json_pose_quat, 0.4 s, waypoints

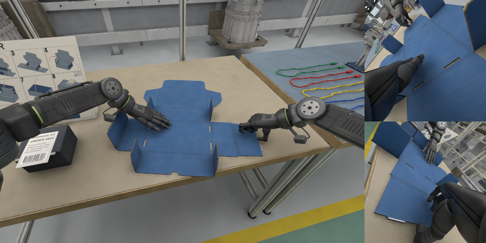R 526 -241 3, 7 17 -98, 40 90 18, 31, tips 11 9 91, 13 68 91, 5 37 63, -9 34 55, -18 33 50. L 570 138 -8, 2 4 -100, -8 100 4, 26, tips 46 -87 63, 22 -120 82, 3 -131 83, -15 -122 82, -34 -104 71. Base. Head 0 45. Camera 128 -2 473, 71 0 -70, 0 -100 0
{"right": {"position": [0.526, -0.241, 0.003], "rotation": [0.019, 0.205, 0.975, 0.089], "gripper": 0.031, "thumb": [0.011, 0.009, 0.091], "index": [0.013, 0.068, 0.091], "middle": [0.005, 0.037, 0.063], "ring": [-0.009, 0.034, 0.055], "little": [-0.018, 0.033, 0.050]}, "left": {"position": [0.570, 0.138, -0.008], "rotation": [0.010, -0.041, 0.999, 0.020], "gripper": 0.026, "thumb": [0.046, -0.087, 0.063], "index": [0.022, -0.120, 0.082], "middle": [0.003, -0.131, 0.083], "ring": [-0.015, -0.122, 0.082], "little": [-0.034, -0.104, 0.071]}, "base": [0.000, 0.000, 0.000], "head": [0.002, 0.781]}

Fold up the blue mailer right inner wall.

{"right": {"position": [0.529, -0.234, 0.027], "rotation": [0.033, 0.202, 0.964, 0.168], "gripper": 0.017, "thumb": [0.014, 0.012, 0.090], "index": [0.013, 0.068, 0.092], "little": [-0.017, 0.033, 0.050]}, "left": {"position": [0.568, 0.140, -0.025], "rotation": [-0.003, -0.039, 0.997, 0.068], "gripper": 0.011, "thumb": [0.047, -0.088, 0.063], "index": [0.023, -0.116, 0.086], "middle": [0.001, -0.101, 0.105], "ring": [-0.015, -0.120, 0.084]}}
